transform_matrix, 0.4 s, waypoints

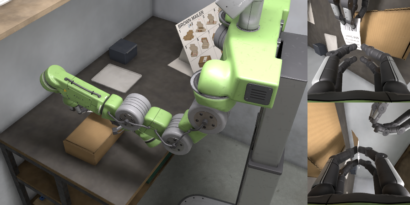R 528 -19 148, 90 -42 -10, 10 -2 99, 0, tips 19 -6 146, 18 4 145, -18 5 145, -18 -5 145. L 610 29 190, -12 -49 -86, 12 85 -51, 7, tips 19 12 146, 18 -12 146, -18 -12 146, -18 11 147. Base. Camera -15 1018 1202, 24 -71 -66, -95 -32 0
right matrix: 0.420 0.099 0.902 0.528 0.907 -0.021 -0.420 -0.019 -0.022 0.995 -0.099 0.148; gripper: 0.000; thumb: 0.019 -0.006 0.146; index: 0.018 0.004 0.145; middle: -0.018 0.005 0.145; ring: -0.018 -0.005 0.145
left matrix: -0.985 0.121 -0.123 0.610 0.166 0.854 -0.494 0.029 0.046 -0.507 -0.861 0.190; gripper: 0.007; thumb: 0.019 0.012 0.146; index: 0.018 -0.012 0.146; middle: -0.018 -0.012 0.146; ring: -0.018 0.011 0.147
base: 0.000 0.000 0.000

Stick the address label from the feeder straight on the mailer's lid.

right matrix: 0.418 0.107 0.902 0.530 0.908 -0.023 -0.418 0.049 -0.024 0.994 -0.107 0.151; thumb: 0.019 0.017 0.132; index: 0.018 -0.024 0.127; middle: -0.018 -0.024 0.126; ring: -0.018 0.024 0.126
left matrix: -0.985 0.121 -0.123 0.610 0.166 0.853 -0.495 0.030 0.045 -0.508 -0.860 0.190; thumb: 0.019 0.011 0.146; middle: -0.018 -0.011 0.147; ring: -0.018 0.011 0.146
